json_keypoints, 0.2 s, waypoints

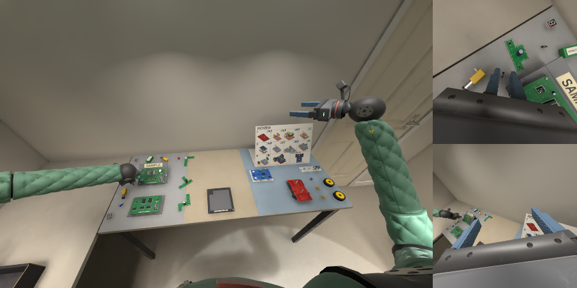R 674 -433 532, 74 58 -34, 61 -79 -1, 110. L 727 474 63, 38 36 -85, 69 -73 0, 22. Base. Camera 145 -10 841, 74 -8 -67, -11 -99 0
{"right": {"points": [585.7, -502.2, 573.6, 634.6, -381.4, 533.1, 714.3, -484.1, 531.7]}, "left": {"points": [680.8, 430.4, 164.5, 741.3, 458.9, 62.7, 712.5, 489.4, 62.7]}, "base": [0.0, 0.0, 0.000]}

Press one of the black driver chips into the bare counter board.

{"right": {"points": [585.9, -502.1, 573.4, 634.8, -381.3, 533.0, 714.5, -484.0, 531.5]}, "left": {"points": [685.0, 433.6, 140.2, 745.2, 462.5, 38.3, 716.1, 492.7, 38.4]}}
